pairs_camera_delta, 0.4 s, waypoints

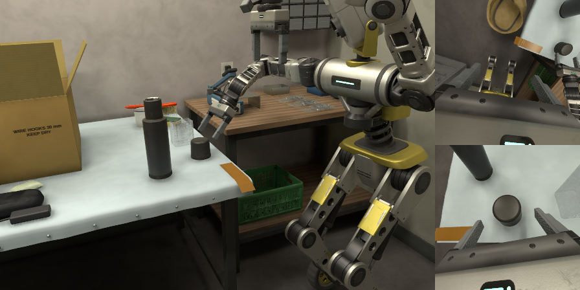R -36 -49 1332, -55 84 -5, -50 -28 82, 110. L 140 -239 944, 4 94 34, -47 -28 84, 110. Camera 500, -5 -94 -34

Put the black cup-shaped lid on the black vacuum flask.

R: position x=-43 y=+63 z=-3 | L: position x=+0 y=+0 z=+0
